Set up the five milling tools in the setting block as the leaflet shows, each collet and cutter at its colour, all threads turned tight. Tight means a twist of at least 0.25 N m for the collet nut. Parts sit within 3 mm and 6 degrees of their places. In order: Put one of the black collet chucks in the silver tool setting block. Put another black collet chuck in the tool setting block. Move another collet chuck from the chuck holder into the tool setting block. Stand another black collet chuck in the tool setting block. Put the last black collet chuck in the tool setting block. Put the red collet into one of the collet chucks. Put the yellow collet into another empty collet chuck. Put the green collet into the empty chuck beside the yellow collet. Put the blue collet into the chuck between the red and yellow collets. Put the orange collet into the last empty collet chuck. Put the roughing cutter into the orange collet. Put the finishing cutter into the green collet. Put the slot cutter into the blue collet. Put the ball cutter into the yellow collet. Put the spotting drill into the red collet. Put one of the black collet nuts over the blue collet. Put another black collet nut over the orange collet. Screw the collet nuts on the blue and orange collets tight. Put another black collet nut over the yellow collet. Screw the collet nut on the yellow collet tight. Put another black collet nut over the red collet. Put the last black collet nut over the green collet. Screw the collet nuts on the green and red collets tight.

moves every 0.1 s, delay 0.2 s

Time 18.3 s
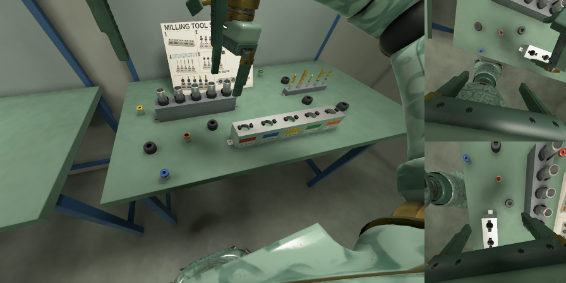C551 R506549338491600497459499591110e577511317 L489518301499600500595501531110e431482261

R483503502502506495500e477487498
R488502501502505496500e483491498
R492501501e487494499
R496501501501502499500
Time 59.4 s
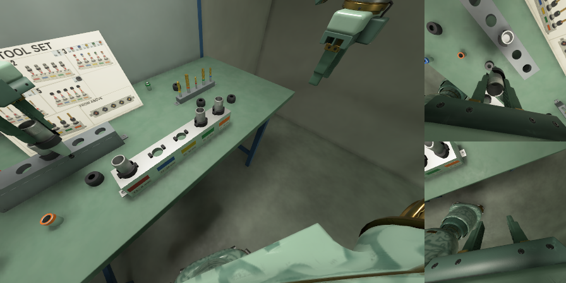C551 R568545334500600501577500564049e619513288 L412557302499600499517501599031e377513239

L553495508501500499500
L553495508
L553494508
L553495507
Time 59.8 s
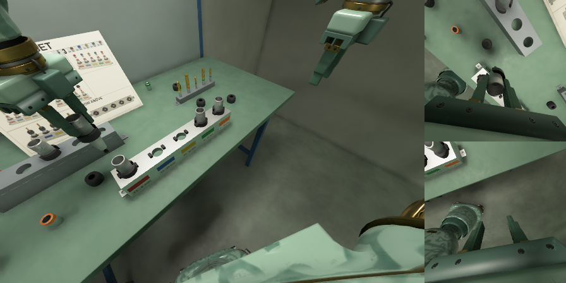C551 R568545334500600501577500564049e619513288 L435556305500600500517500599031e386511252

L552498507
L547502507
L532509505
L516515502
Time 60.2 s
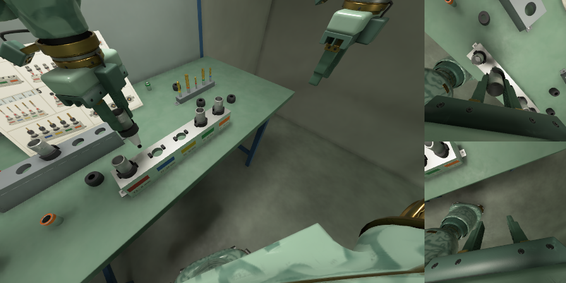C551 R568545334500600501577500564049e619513288 L456556308500600500517500599031e399509264

L505511501
hold
hold
L501498499
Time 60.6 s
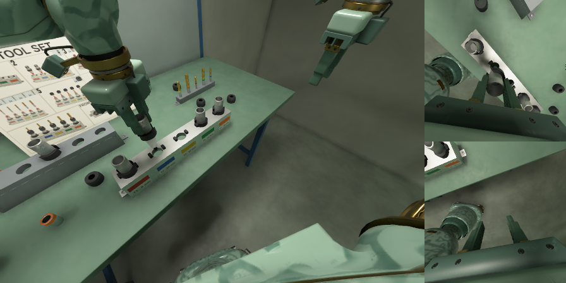C551 R568545334500600501577500564049e619513288 L460561309500600500517500599031e401512267

hold
hold
L500498499
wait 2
L500506499
L500516498
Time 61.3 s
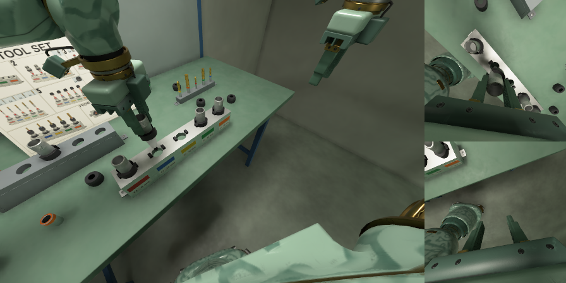C551 R568545334500600501577500564049e619513288 L460561309500600500517500599031e401512267

L501527498
L500532498
L500529498
L500521499
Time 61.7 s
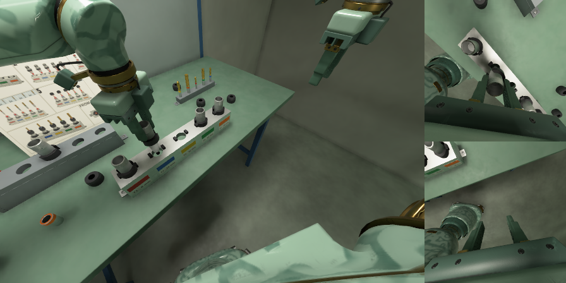C551 R568545334500600501577500564049e619513288 L460570309500600500517500599031e400518268

L501515499
L500511499
L500505499
L500500499500501500500
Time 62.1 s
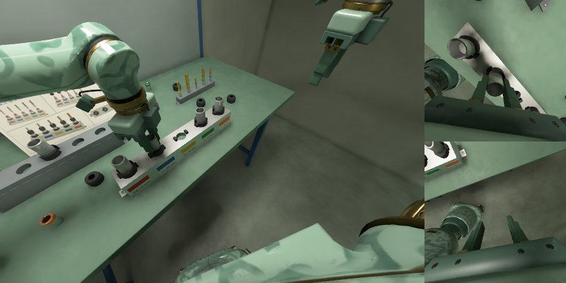C551 R568545334500600501577500564049e619513288 L460579309500600500517500599031e399523269

hold
L500499499500500500500
hold
hold
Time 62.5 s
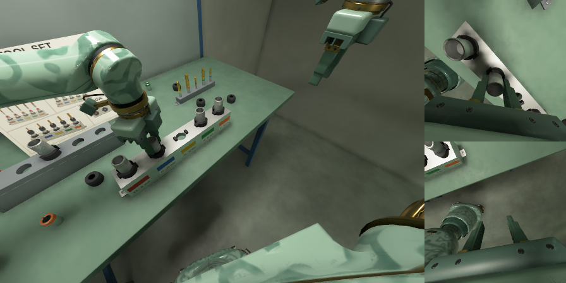C551 R568545334500600501577500564049e619513288 L460580309500600500517500598031e399523269

L500501499500500500518
hold
hold
hold
hold
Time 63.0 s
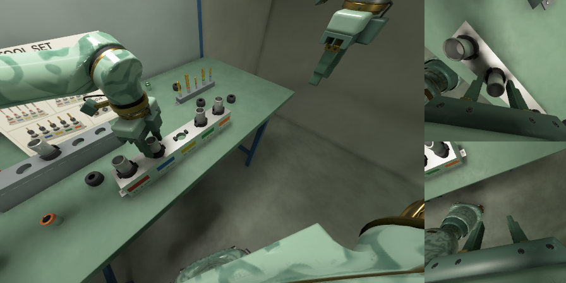C551 R568545334500600501577500564049e619513288 L460581309500600500517500598049e399523269

hold
L500488500
L499476500
L497462500
L491454499500501500500
L475460499500504500500
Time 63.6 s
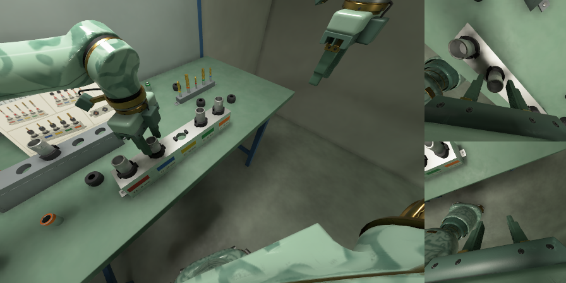C551 R568545334500600501577500564049e619513288 L460574309500600500518500598049e399518268

L459474498500506500504
L449490498500507500500
L446502498500507500500
L445507498500507501500
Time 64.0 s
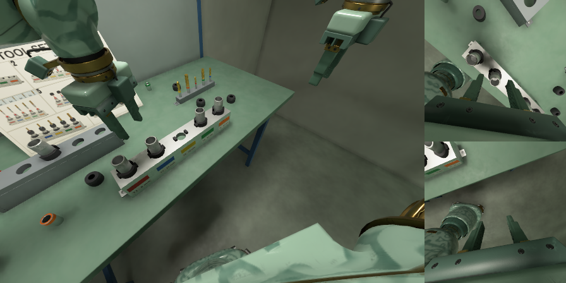C551 R568545334500600501577500564049e619513289 L448560309500600501524499597053e391511259

L445508498500507501500
L445508498500507501500
L445508498499508501500
L445508498499508501500
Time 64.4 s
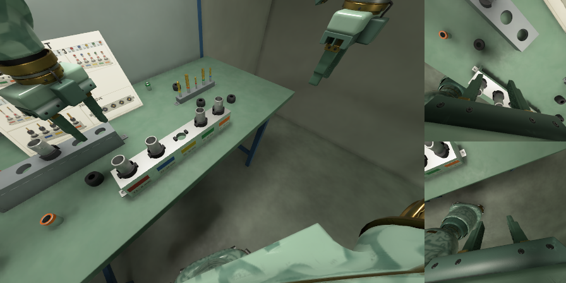C551 R568545334500600501577500564049e619513288 L424563308500600501534499594053e381514247

L445508498500507501500
L445507497500507501500
L448507497500507501500
L458506498500506501500
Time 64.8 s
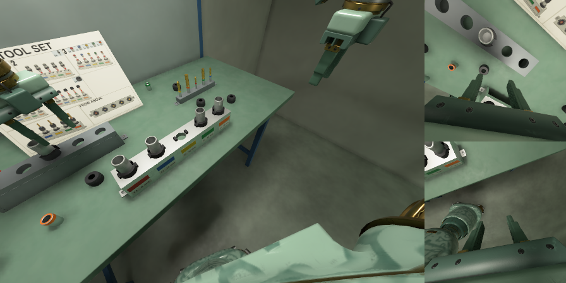C551 R568545334500600501577500564049e619513288 L401566308500600500544500590053e376516238

L470504499500504501500
L484501500
hold
hold
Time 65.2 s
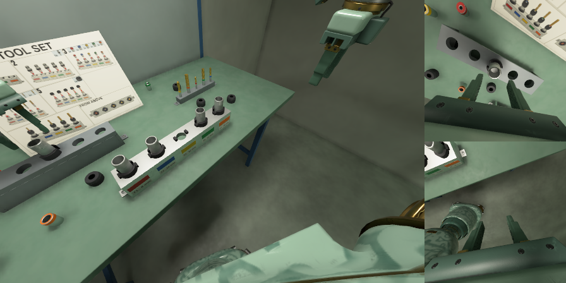C551 R568545334500600501577500564049e619513288 L385568307500600500551500586053e374517235

hold
hold
hold
hold
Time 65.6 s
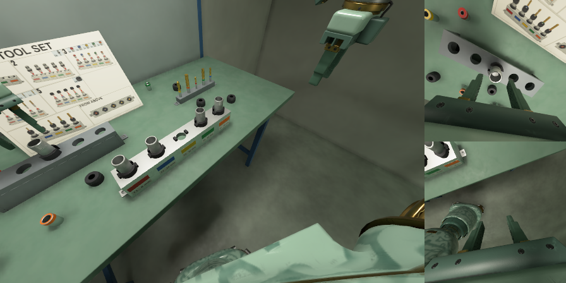C551 R568545334500600501577500564049e619513288 L384568308499600500551500586053e374517236

L500506499
L500513500
L500519500
L500521500
L500519499
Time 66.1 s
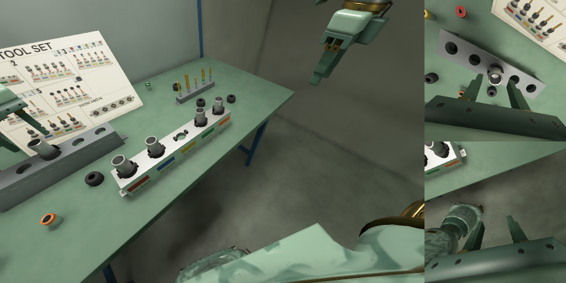C551 R568545334500600501577500564049e619513288 L384573308499600500551500586053e374519236

L500515499501500500500
L500509499
hold
hold
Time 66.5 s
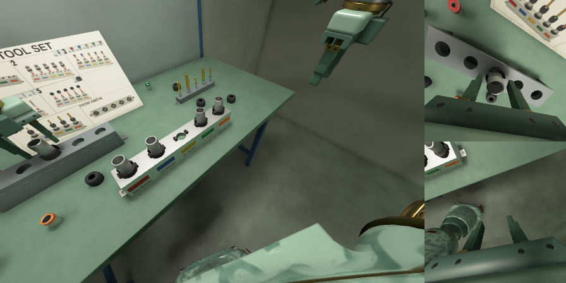C551 R568545334500600501577500564049e619513288 L384580308499600501551500586053e373523236

L500499499500500500460
L500499499500500500460
L500499500500500500460
L500499500500500500490
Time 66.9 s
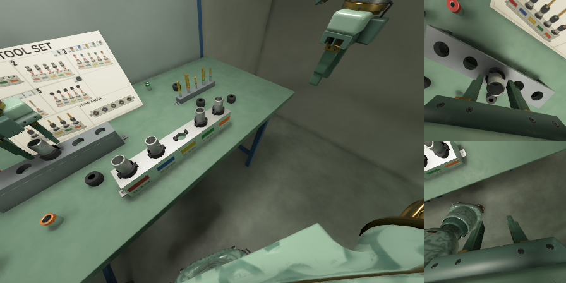C551 R568545334500600501577500564049e619513288 L384580308499600501551500586031e373523235

L500499500500500500490
L500499499500500500490
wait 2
L501489500
L501477500
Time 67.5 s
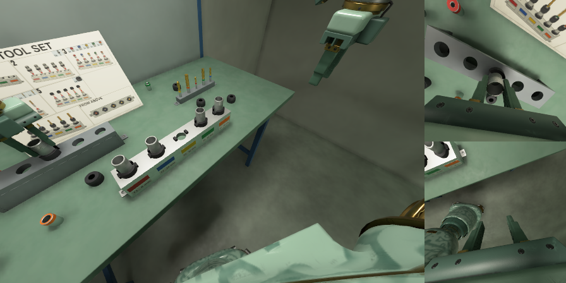C551 R568545334500600501577500564049e619513288 L384580308499600500551500586031e373523235

L501460500
L504451500
L520458504
L538472508
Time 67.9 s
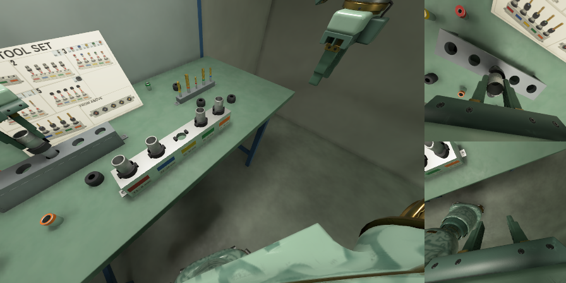C551 R568545334500600501577500564049e619513288 L385566308500600500551500586031e375516236

L549485510
L553491510
L554495509
L555495509
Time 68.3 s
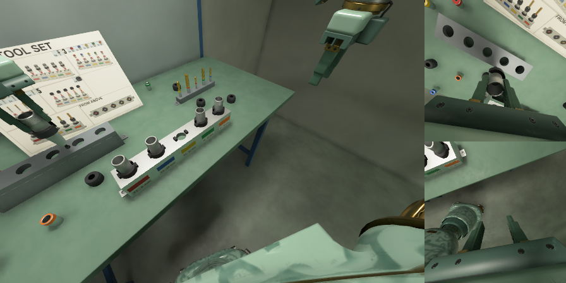C551 R568545334500600501577500564049e619513288 L403559311499600500551500586031e380511243

L555495509
L554494510
L554495510
L554495510
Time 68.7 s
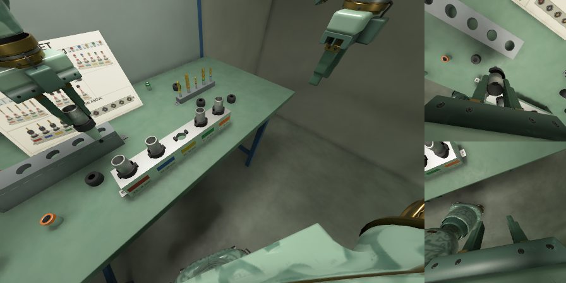C551 R568545334500600501577500564049e619513288 L426557315499600500551501586031e388509254

L554495510
L555494510
L555495510
L554495510
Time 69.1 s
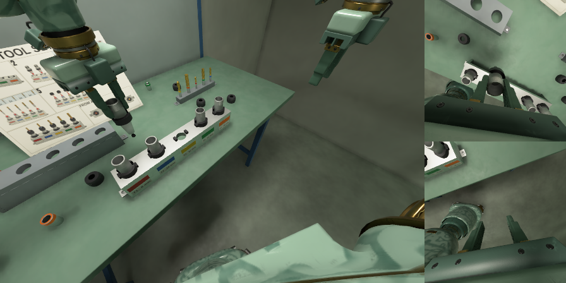C551 R568545334500600501577500564049e619513288 L449556319499600500551501586031e401508265

L553497510e538503522
L549501509501500499500
L534510506
L517516503
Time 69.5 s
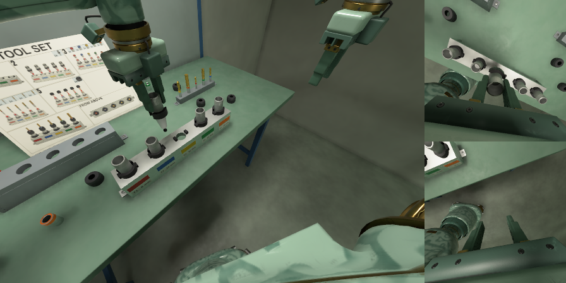C551 R568545334500600501577500564049e619513288 L471556323499600500551500586031e418509275

L505511501
hold
hold
hold
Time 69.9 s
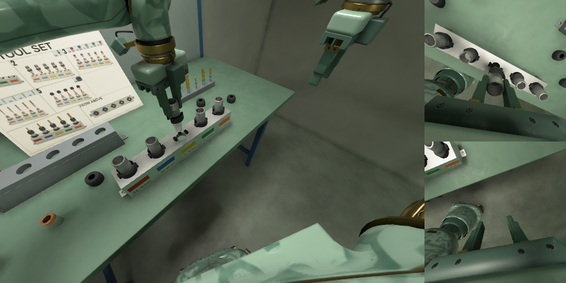C551 R568545334500600501577500564049e619513288 L476561324500600500551500586031e421512277

hold
hold
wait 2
L501507499
L501517499500501500500
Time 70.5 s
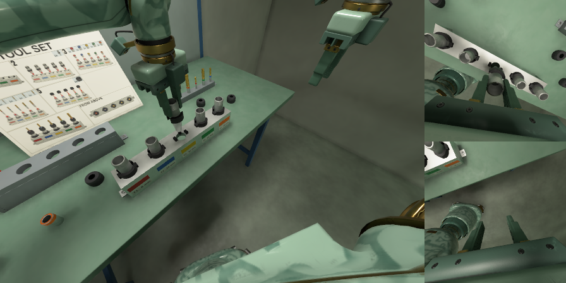C551 R568545334500600501577500564049e619513288 L476561324500600500551500586031e420512277

L501527499
L501531499
L501529499
L501522499
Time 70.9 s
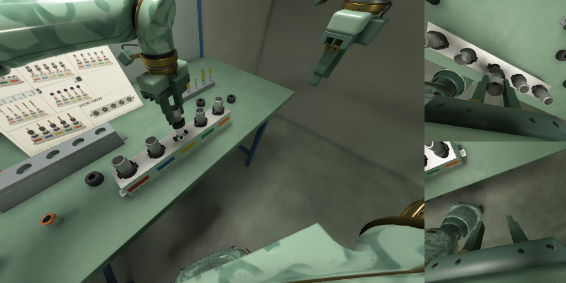C551 R568545334500600501577500564049e619513288 L476570324500600500552500586031e419518279

L500515499
L500510499
L500505499
hold
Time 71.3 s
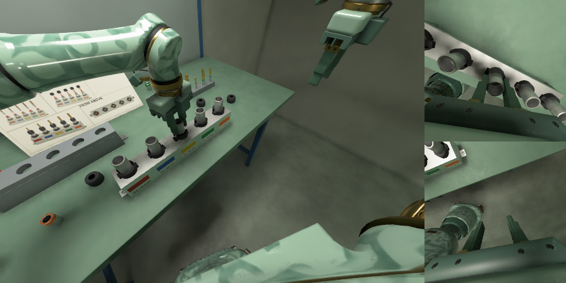C551 R568545334500600501577500564049e619513288 L476579324500600500552500586031e419523279

hold
L500501499500500500518
hold
hold
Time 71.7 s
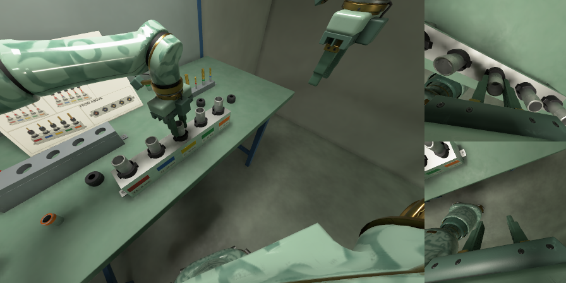C551 R568545334500600501577500564049e619513289 L476580324500600500552500586036e419523280

hold
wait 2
L500488499
L500476499
L497462499
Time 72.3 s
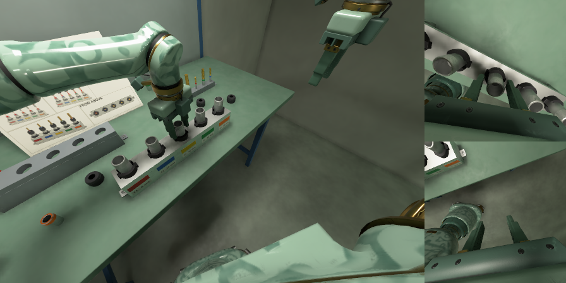C551 R568545334500600501577500564049e619513288 L476579324500600500552500586049e419522279

L491455498500499500500
L475462495500497500500
L460476491500496500500
L451492489500495500500
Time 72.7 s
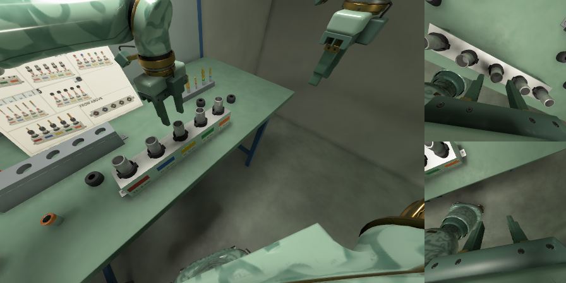C551 R568545334500600501577500564049e619513289 L471563323500600500550500587049e416512276

L448503488500495500500e459505478
L447509488499495500500e461510478
L446510488499495500500
L446510487500494501500
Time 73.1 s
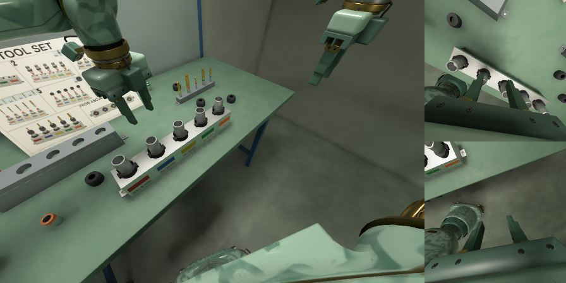C551 R568545334500600501577500564049e619513288 L450562319500600501544499590049e399513266

L447510487500494501500
L447510488499495501500
L447510488499495500500
L447509488500494500500
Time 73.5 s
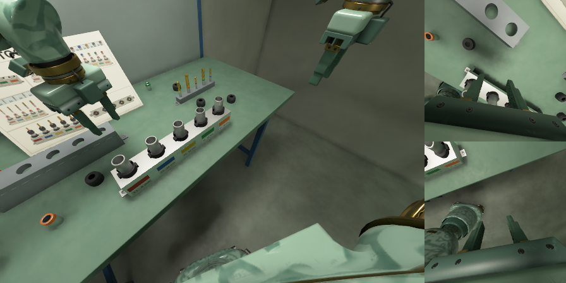C551 R568545334500600501577500564049e619513289 L427566314500600501536499593049e386516254

L447509488500494501500
L448509488500495501500
L448509488500495501500
L447510488500494501500
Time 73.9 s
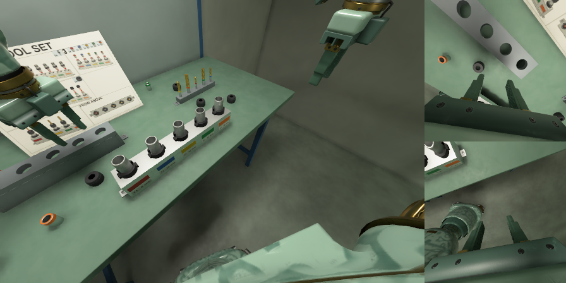C551 R568545334500600501577500564049e619513288 L405571310500600501529499596049e377519242

L447510488499494500500
L447509488499495500500
L447509488500495501500
L448509488500494501500
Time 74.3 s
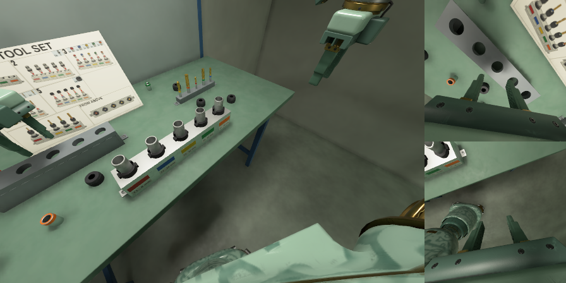C551 R568545334500600501577500564049e619513288 L382575305501600500521500598049e372522233

L448510488500494501500
L447509489500495501500
L447510489500495501500
L451516489500495501500
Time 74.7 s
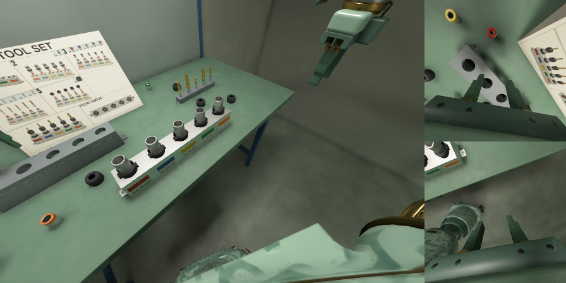C551 R568545334500600501577500564049e619513288 L360579301500600500513500599049e370525228

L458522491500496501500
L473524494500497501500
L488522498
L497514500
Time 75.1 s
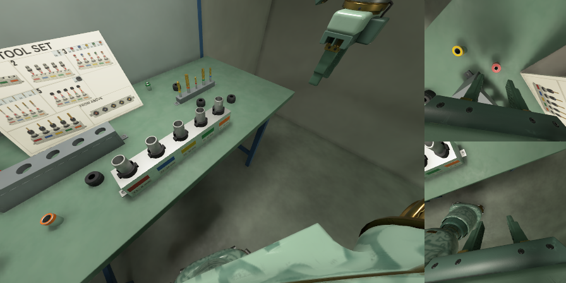C551 R568545334500600501577500564049e619513288 L342588297500600500507500600049e370529230

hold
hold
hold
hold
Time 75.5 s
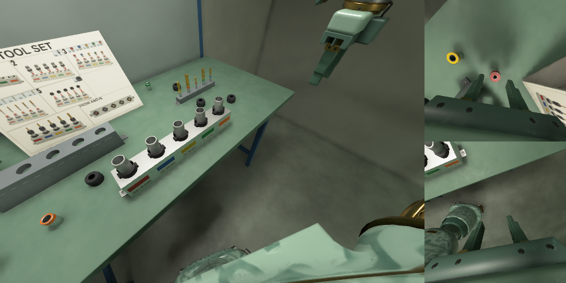C551 R568545334500600501577500564049e619513288 L341591297500600500507500600049e370531230

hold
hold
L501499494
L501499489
